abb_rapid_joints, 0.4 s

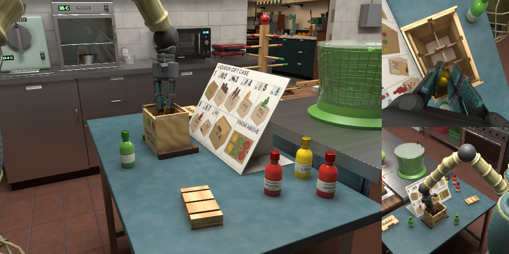R joints 140 -9 0 106 5 -46 162, 687 -168 145, -19 -7 -98, -34 94 0, 22. Torso joints 643. Base. Camera -126 -859 417, 77 55 -32, 57 -82 -2
MoveAbsJ [140.5,-8.8,0.5,105.6,5.0,-45.8,161.7], vmax, fine, tool0;
g_MoveTo 21.6;
Set_torso [643.4];
Set_base [0.0,0.0,0.0];

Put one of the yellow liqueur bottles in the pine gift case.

MoveAbsJ [139.7,-8.9,0.3,105.6,5.2,-45.0,161.6], vmax, fine, tool0;
g_MoveTo 0.0;
